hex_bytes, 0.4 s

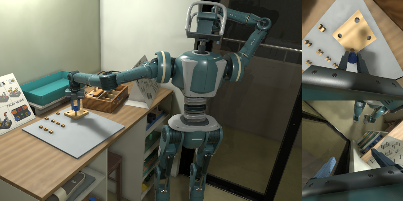R 431 397 1791, -1 100 0, -88 -1 -47, 110. L -407 786 1472, -1 100 0, 99 1 10, 24. Base. Camera 869, 3 43 90, 100 -7 0

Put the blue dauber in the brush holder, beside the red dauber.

8008008008008008000007FF7FE73E800800800FFF800800800
